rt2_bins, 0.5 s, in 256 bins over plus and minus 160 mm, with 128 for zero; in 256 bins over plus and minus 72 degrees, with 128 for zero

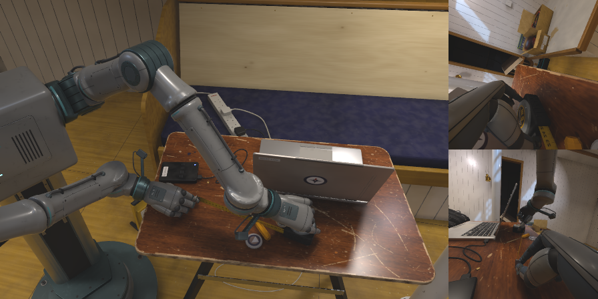R 385 316 778, 16 65 -74, 93 16 34, 0, tips 16 42 120, 17 53 120, 7 33 73, -8 28 65, -17 31 56. L 636 461 792, -14 50 -85, -90 -42 -10, 43, tips 16 -3 123, 17 -90 122, 7 -33 70, -8 -29 64, -17 -31 57. Camera 927 -23 1552, -56 47 -68, 65 76 -2

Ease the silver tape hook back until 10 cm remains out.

0 128 128 128 128 128 128 255 128 128 128 128 128 128 128 128 127 128 128 128 128 128 128 127 133 128 128 128 113 178 128 128 128 128 128 128 128 128 128 128 128 128 128 128 128
